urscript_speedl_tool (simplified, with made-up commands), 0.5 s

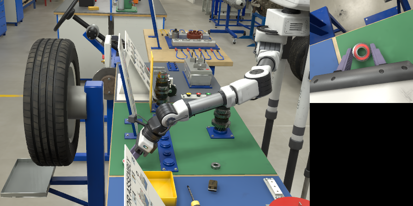R -67 726 1211, -57 82 3, 4 -1 100, 46. Base. Camera 748, 1 38 92, 100 -4 0

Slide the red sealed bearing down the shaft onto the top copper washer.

speedl(in_tool([-0.007, 0.086, -0.170, -0.28, 0.01, 0.39]), a=5)
rq_move(172)
set_base([0.000, 0.000, 0.000])
